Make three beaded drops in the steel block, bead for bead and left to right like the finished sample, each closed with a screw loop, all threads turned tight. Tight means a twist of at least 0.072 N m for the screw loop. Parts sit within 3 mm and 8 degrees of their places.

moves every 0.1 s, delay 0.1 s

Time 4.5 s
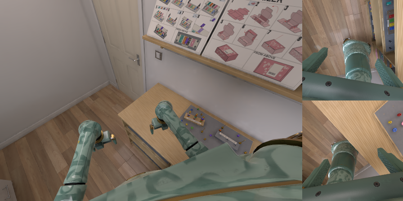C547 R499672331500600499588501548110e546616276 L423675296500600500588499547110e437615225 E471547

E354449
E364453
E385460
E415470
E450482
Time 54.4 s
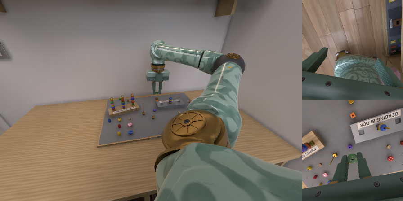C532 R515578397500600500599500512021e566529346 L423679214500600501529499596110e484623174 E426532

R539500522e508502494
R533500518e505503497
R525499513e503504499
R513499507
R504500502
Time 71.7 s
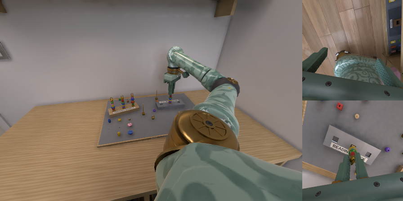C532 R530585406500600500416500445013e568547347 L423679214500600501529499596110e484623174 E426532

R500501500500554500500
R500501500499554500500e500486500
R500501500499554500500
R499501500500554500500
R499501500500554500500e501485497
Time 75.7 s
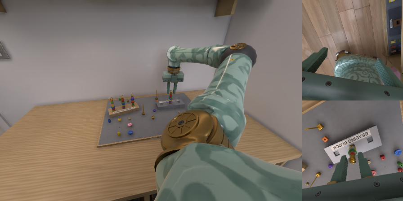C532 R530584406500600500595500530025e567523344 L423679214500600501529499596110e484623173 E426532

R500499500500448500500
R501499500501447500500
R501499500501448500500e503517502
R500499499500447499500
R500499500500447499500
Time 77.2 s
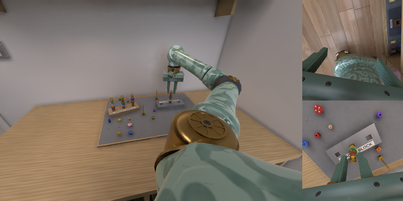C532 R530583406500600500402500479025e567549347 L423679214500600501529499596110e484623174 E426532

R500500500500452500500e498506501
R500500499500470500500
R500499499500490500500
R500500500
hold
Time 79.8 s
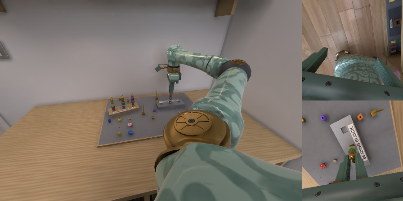C532 R530583406500600501529499596012e569530344 L423679214500600501529499596110e484623173 E426532

R500499500499552500500
R500500500499553500500
R500499499500553500500e496484498
R500499499500552501500
R500499499500552501500
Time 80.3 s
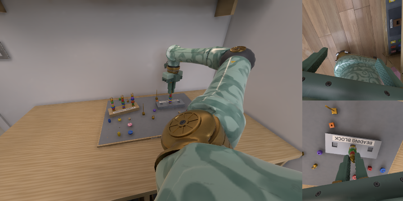C532 R530584406500600500597500526012e566521343 L423679214500600501529499596110e484623173 E426532

R500499499500552500500
R500499499500552500500
R500499499500552501500e490484499
R500499499500552501500
R500499500500552500500
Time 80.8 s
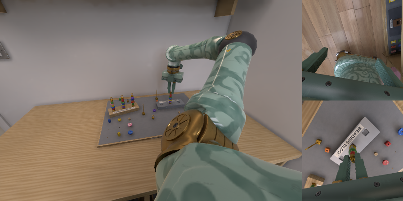C532 R530583406500600500574500432012e560510342 L423679214500600500529500596110e484623173 E426532

R500499500500552500500e491491500
R500499499500548500513e497497500
R500500499500529501500
R500500500500510500500
hold
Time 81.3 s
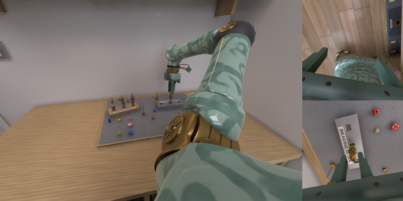C532 R530583406500600500516500401025e557507342 L424679214500600501529499596110e484623174 E426532

hold
hold
hold
R501499499500478500500
R501499499500455500500
R501500500500448500500e516521502
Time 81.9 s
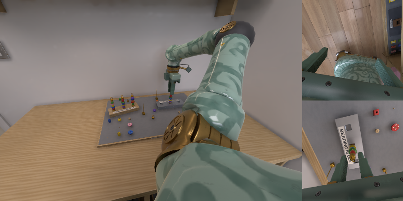C532 R530583406500600500548500412025e560510342 L424679214500600501529499596110e484623174 E426532

R501500500500448500500
R500500500500448500500
R500500500500448500500
R500500500500448500500e508520502
R501499500500447500500
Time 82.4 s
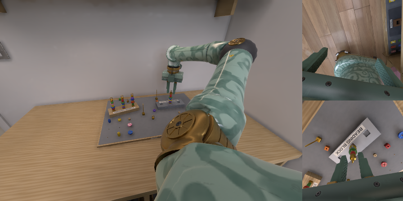C532 R530584406500600500600500493025e566521343 L423679214500600501529499596110e484623173 E426532

R501499500500447499500
R500500499500448499500e504518503
R500500499500448500500
R500500500500447500500
R500500500500447500500e502517502
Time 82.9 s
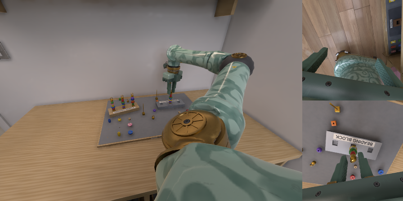C532 R530583406500600500559500581025e568530344 L423679214500600501529499596110e484623173 E426532

R500500500500448500500
R501499500500448500500
R501499500500448499500e500516502
R500500500501447499500
R500500500500448500500
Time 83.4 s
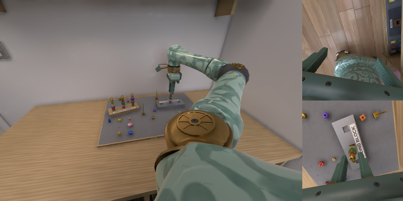C532 R530583406500600500463500593025e569539346 L423679214500600501529499596110e484623173 E426532

R501500499500448500500e499515502
R500500499500447500500
R500500500500448500500
R500500500500448500500e497515502
R500499500501448500500
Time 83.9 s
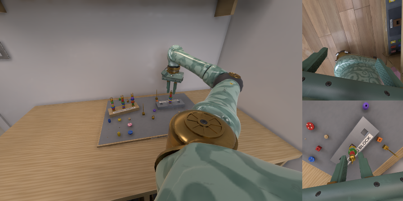C532 R530584406500600500404500528025e568547347 L423679214500600501529499596110e484623173 E426532

R500499500501447500500
R501500499500448500500
R500500499500451499500
R500499500500470500500
R500499500500490500500e500498500
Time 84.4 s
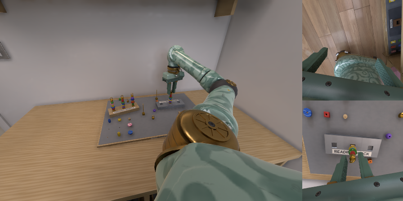C532 R530583406500600500421500439025e566551348 L423679214500600501529499596110e484623173 E426532

hold
hold
R500500500500500500475
hold
hold
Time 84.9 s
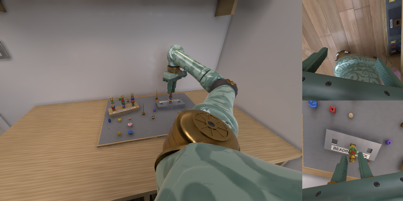C532 R530583406500600500423500436013e567550348 L424679214500600501529499596110e484623174 E426532

hold
R501499499500504500500
R501499499500523500500
R500500500500543501500
R500500500500551500500e503488498
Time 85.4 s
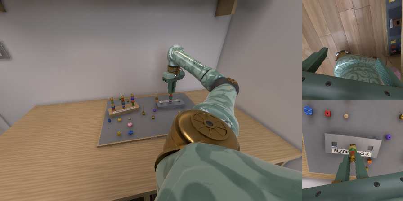C532 R530583406500600500403500475013e568547347 L424679214500600501529499596110e484623174 E426532

R500499499500552500500
R500499499500553500500
R500499499500552501500e503487497
R500499500500552501500
R500499500499552501500e500487499
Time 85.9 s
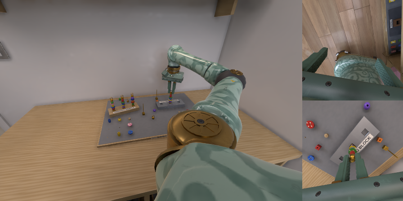C532 R530583406500600500421500561013e569540346 L423679214500600501529499596110e484623173 E426532

R500499499499552500500
R499499499500553500500
R499499499500553501500e500486498
R500499500500552501500
R500500500500552500500
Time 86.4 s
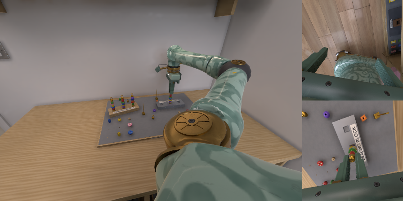C532 R530584406500600500509500600013e569531345 L423679214500600501529499596110e484623173 E426532

R500499499500552500500e498485498
R500499499500552500500
R500499499500553501500
R500499499500553501500e495484498
R500499499499552501500
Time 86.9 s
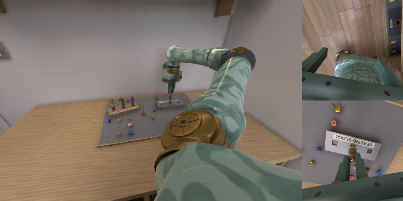C532 R530583406500600501593500536013e567522343 L423679214500600500529500596110e484623173 E426532

R500500499499552500500
R500499499500552500500e492483499
R499499499500552501500
R500499499500552501500
R500499500500552501500
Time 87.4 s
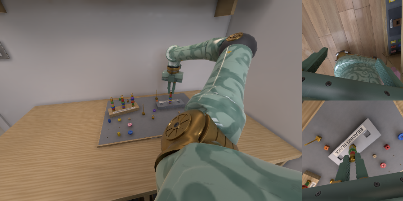C532 R530584406500600500586500449013e561512342 L423679214500600501529499596110e484623173 E426532

R499499500500553500500e488485499
R500499499500553500500e493492500
R500499499500549501512e499498500
R500499500500530501500
hold
